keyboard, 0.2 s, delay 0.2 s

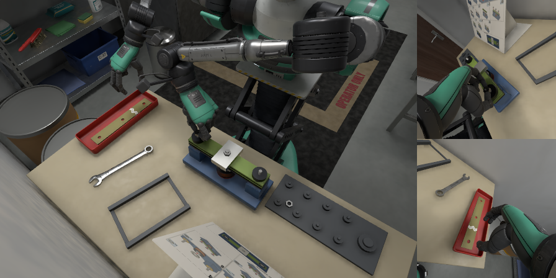R -273 589 669, 1 100 0, -75 1 -67, 54, tips 15 12 125, 24 81 125, 7 81 125, -10 40 66, -22 39 60. L -43 580 450, 1 100 0, -61 0 79, 5, tips 18 -32 106, 18 -60 108, 7 -45 63, -10 -42 56, -22 -42 51. Base. Camera 1542, -2 80 60, 100 3 0

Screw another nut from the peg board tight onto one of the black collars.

R> x1 L> f1 x5
